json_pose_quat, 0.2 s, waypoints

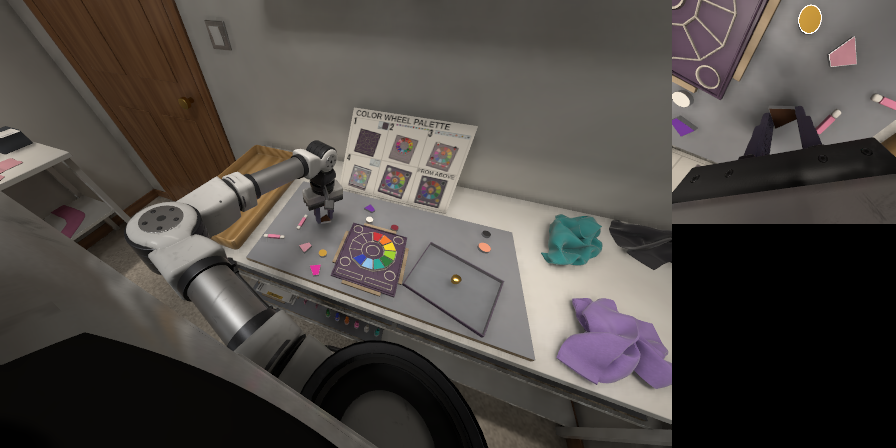R 666 300 825, 0 0 -100, -82 58 0, 32. Base. Camera 239 36 1361, 59 30 -75, 46 -89 0
{"arm": {"position": [0.666, 0.300, 0.825], "rotation": [0.000, -0.459, 0.888, 0.001], "gripper": 0.032}, "base": [0.000, 0.000, 0.000]}

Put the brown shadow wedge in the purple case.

{"arm": {"position": [0.671, 0.260, 0.831], "rotation": [0.000, -0.601, 0.800, 0.000], "gripper": 0.026}}
